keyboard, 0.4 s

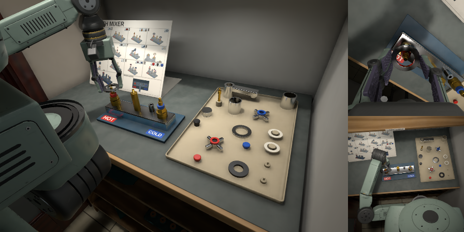R -242 278 589, 0 100 0, 99 0 12, 53. Base. Camera 403, -5 59 81, 100 9 0

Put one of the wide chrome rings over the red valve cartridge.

> f23 x6
